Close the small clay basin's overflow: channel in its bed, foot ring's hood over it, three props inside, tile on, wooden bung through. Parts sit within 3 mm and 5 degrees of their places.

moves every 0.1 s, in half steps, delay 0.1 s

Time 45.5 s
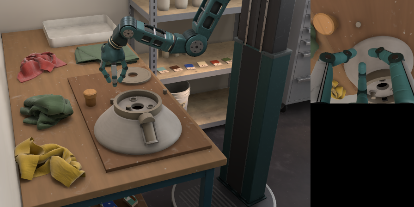C530 R458681612501600499591499458030t500477653i520512653m480512653e537639614

R485554547502508501500
R493540521
R499522506
hold
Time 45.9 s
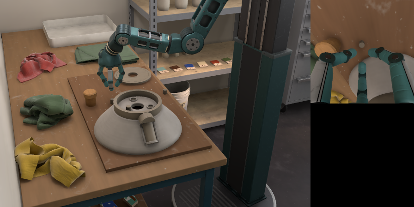C530 R455691620501600500589499454030t500477653i520512653m480512653e536639616

hold
hold
R500516500
R499536502
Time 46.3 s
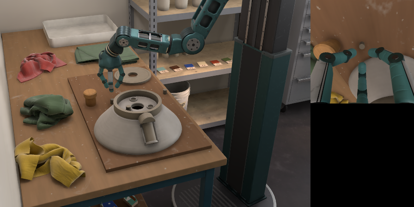C530 R455692620500600500589500454030t500477653i520512653m480512653e536639616

R499552502
R500558500
R500550500
R500536500
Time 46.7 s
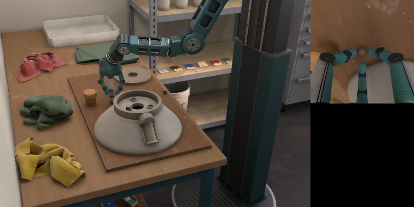C530 R455703621501600500589499454030t500477653i520512653m480512653e536639616

R500518500
hold
hold
Rt500504500i497498500m503498500
Rt500506500i495497500m505497500
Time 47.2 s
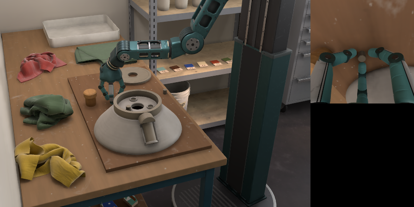C530 R455706621500600500589500454030t500477653i520512653m480512653e536639616

Rt500506500i495497500
Rt500506500i495497500m505497500
Rt500503499i497498499m503498499
Rt500506497i493496496m508496496
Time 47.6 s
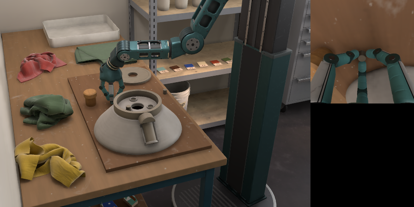C530 R455706621500600500589500454017t500484653i515508653m485509653e536639616

R500496500
R500478500t500504498i496498498m505497497
R502454497i496498498m506497497
R508426486
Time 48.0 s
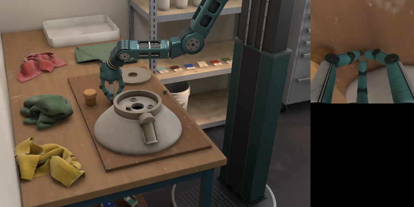C530 R455703621500600500589500454014t500485652i513508652m486508652e537639616

R517408475
R525404459500498500500t500505498i495497498
R535410446i494496498m507496497
R543420432501496498500t500506498i493496497m508495496
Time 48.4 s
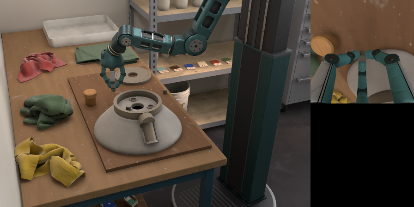C530 R459684614499600500589501455014t500485652i513507652m486508652e540641614

R547432425
R551446419499498497500
R554458413498498499500
R556480410
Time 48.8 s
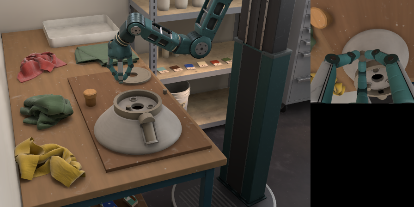C530 R469671598499600500590501457014t500486652i513507652m486508652e543641608

R553502415
R538522441499498497500t500505498i495497497m507496497
R520530470t500504498i496498498m505496498
R505522491
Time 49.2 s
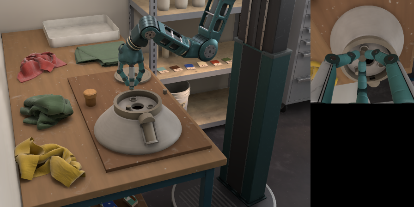C530 R479672583500600500591500458014t500485652i513507652m486508652e548642605

hold
R499502502m506496497
hold
hold
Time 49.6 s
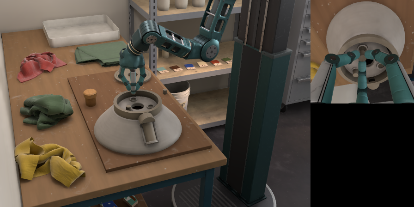C530 R479674583500600500591500458014t500485652i513507652m486508653e548643605

hold
R500514500497500501500
R501528498496500502500
R503532499496500502500
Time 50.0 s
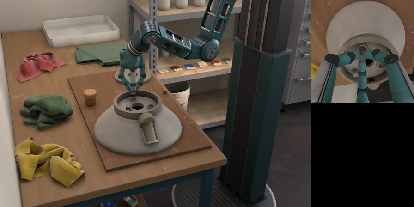C530 R479676583500600499591500458014t500485652i513507652m486508652e549643606

R503526499
R502516501
hold
hold
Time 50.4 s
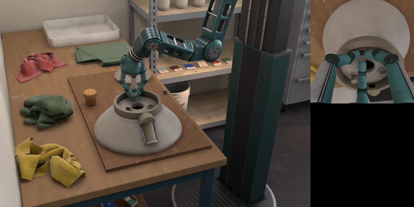C530 R480680583499600497591500458015t500485653i513508652m485508653e551644607

Rt500502499i498499499m503498499
Rt500500501i499500500m501500500
Rt500499500i501500500m499500500
Rt500498500i502501500m498501500
R498502499t500498500i502501500
Rt500497500i503502500m497501500
Rt500494500i505503500m496503500
hold
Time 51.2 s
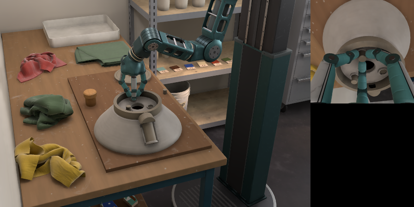C530 R479681582499600497591500458021t500482653i516509652m483510653e551644607

hold
Rt500497500
R499498502
R499496502
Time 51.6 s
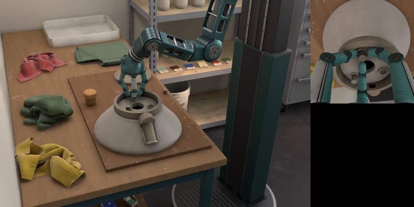C530 R480680582499600497591500458029t500478652i520511652m480512653e551644607

R501482503500502500500t500497500
R503464506500506500500
R515458527500516500500t500500501
R533466560501528498500t500501500
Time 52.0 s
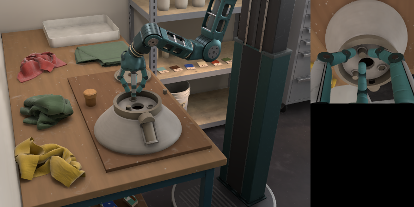C530 R481674585498600497588500453030t500475652i520511652m480512653e550643607

R546484581501536498500
R548502585501542498500
R546518581501544498500
R541524574501544498500
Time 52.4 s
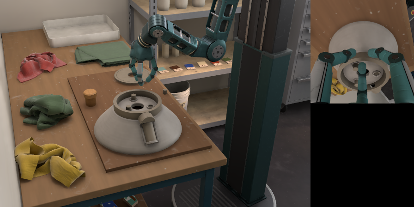C530 R490674602498600498571499429030t500476652i520511652m480512653e558646613

R538528570501544498500
R538530567502544497500
R536532566502544497500
R536532566503542499500
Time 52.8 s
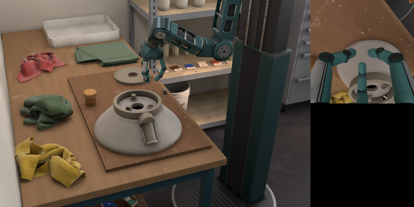C530 R498680617500600498544499410030t500476652i520511652m480512653e566647617

R538536567503542499500
R539540568503544499500
R539546573503542499500
R543554575501540498500
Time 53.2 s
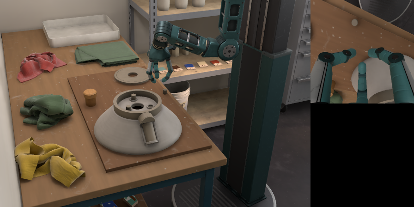C530 R505687630499600499518499402030t500476652i520511652m480512653e571647618

R537554565501534498500
R525546544503522499500
R514530524502512501500
hold
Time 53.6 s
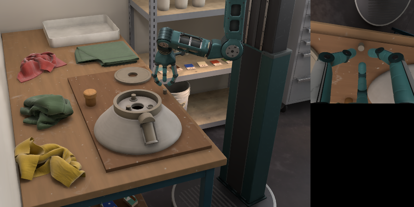C530 R512698642500600500497500400030t500476652i520511652m480512653e576647618

hold
hold
hold
R500518500
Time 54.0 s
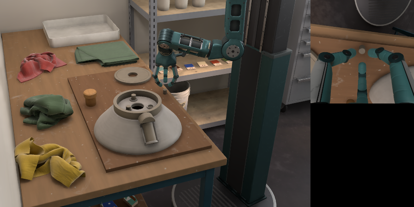C530 R512698642500600500496500400030t500476652i520511652m480512653e577647618

R500534500
R500538500
R500532500
R500518500
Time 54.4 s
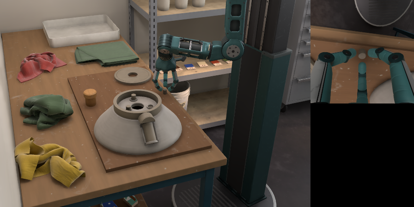C530 R512706642500600500496500400030t500476652i520511652m480512653e577647618

hold
R500500500
hold
Rt500502500i498499500m503498499
Rt500508500i496498500m505497499
Rt500509500m505497500
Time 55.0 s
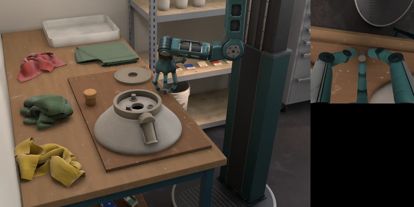C530 R512706642500600500496500400025t500479652i518511652m482510652e577647618

Rt500504500i496498500m504498500
Rt500503500i496498500m504498500
Rt500502500i496498500
Rt500503499i497498498m503498498
Rt500504498i496497497m505497497
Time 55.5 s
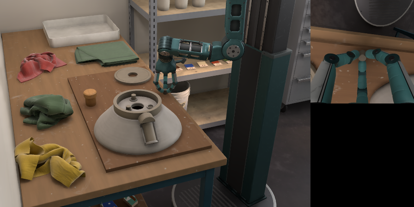C530 R512706642500600500496500400016t500484653i514508653m486508653e577647618

R500496500
R501480498500496500500t500505498i495497498m506496498
R498460495500492500500
R495436481500482500500
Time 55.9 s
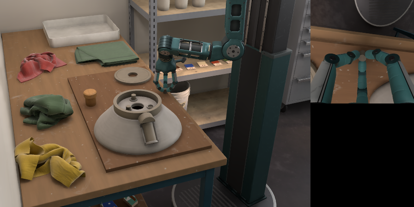C530 R512703642500600500498500400014t500485652i514508652m486508652e578647618

R492420466501472498500t500505498
R488420447501464498500m507496497
R486428435500458500500t500506498i493496497m508496496
R485442429500456500500t500507497i492496496
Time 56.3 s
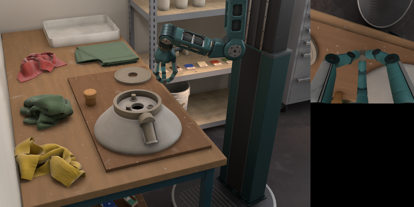C530 R510687634500600501519501402014t500485652i514508652m487508653e578647619

R482452430498456499500
R482460430498456499500
R485464429498458499500m508495496
R485468429498458499500
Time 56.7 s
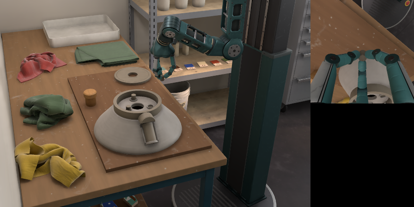C530 R507677618500600501550501413013t500486652i513508652m487508652e573647619

R483472428498456499500
R481476427499456502500
R482478426499458502500
R482482423498458499500
